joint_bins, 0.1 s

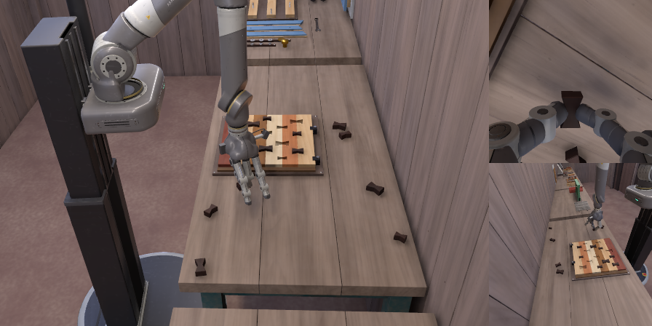R joints -8 44 -14 137 116 7 -56, 397 -54 68, 3 -7 -100, 41 -91 8, 7, tips 0 -15 176, 30 103 173, 0 15 178, -30 97 176. Torso joints 956. Base. Camera 419 -1309 1077, -1 80 -60, 100 -2 -4

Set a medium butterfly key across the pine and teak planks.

121 128 139 124 143 114 150 0 128 128 128 128 128 128 128 128 128 128 128 128 128 128 128 128
